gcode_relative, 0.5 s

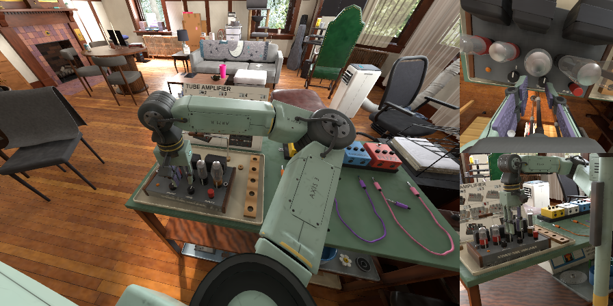R 476 270 127, 1 1 -100, 28 -96 -1, 31. Base. Camera 234 26 536, 69 23 -69, 32 -95 0

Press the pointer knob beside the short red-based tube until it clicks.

G91 G1 X-2.8 Y45.9 Z-10.0 A-0.2 B-0.1 C-1.5 S34.0
